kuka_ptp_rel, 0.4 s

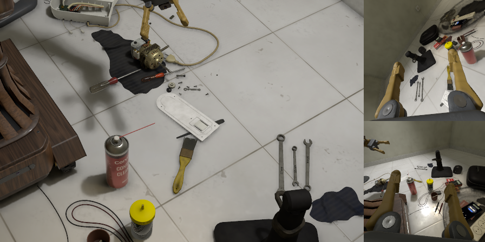R joints 77 38 35 99 77 -50 8, 384 -81 424, 34 93 -15, 86 -37 -36, 100. L joints 97 105 16 93 44 -56 -15, 251 500 436, 87 -42 -26, -49 -74 -46, 100. Torso joints 35. Camera 1087 -131 1371, -47 41 -78, 58 81 8

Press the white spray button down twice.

R: PTP_REL {A1 -0.12, A2 -0.06, A3 0.01, A4 -0.14, A5 -0.02, A6 -0.07, A7 0.00}
L: PTP_REL {A1 -13.38, A2 -11.44, A3 12.00, A4 3.17, A5 20.30, A6 0.16, A7 -12.48}
SET_torso({t1 0.8})
